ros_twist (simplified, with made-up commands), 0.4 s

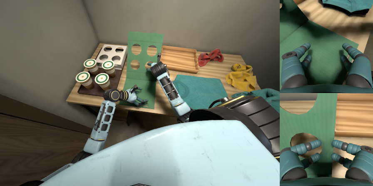R 547 -328 875, 65 -38 -66, -50 -87 0, 21, tips 19 -18 109, 19 19 109, -19 19 109, -19 -22 109. L 382 -144 829, 4 -77 -64, -100 -5 0, 79, tips 19 48 131, 19 -48 131, -19 -49 131, -19 48 130. Base. Camera 111 -25 1388, 46 -18 -87, -37 -93 0

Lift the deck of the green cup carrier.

right_twist: {linear: {x: 0.000, y: 0.000, z: -0.001}, angular: {x: 0.05, y: 0.07, z: 0.00}}
right_gripper: {position: 0.043}
right_thumb: {thumb_x: 0.000, thumb_y: -0.034, thumb_z: 0.015}
right_index: {index_x: 0.000, index_y: 0.034, index_z: 0.015}
right_middle: {middle_x: 0.000, middle_y: 0.033, middle_z: 0.015}
right_ring: {ring_x: 0.000, ring_y: -0.031, ring_z: 0.018}
left_twist: {linear: {x: 0.001, y: 0.000, z: 0.000}, angular: {x: 0.00, y: 0.00, z: 0.00}}
left_gripper: {position: 0.080}
left_thumb: {thumb_x: 0.000, thumb_y: 0.000, thumb_z: 0.000}
left_index: {index_x: 0.000, index_y: 0.000, index_z: 0.000}
left_middle: {middle_x: 0.000, middle_y: 0.003, middle_z: -0.003}
left_ring: {ring_x: 0.000, ring_y: 0.000, ring_z: 0.000}
cmd_vel: {linear: {x: 0.000, y: 0.000}, angular: {z: 0.000}}
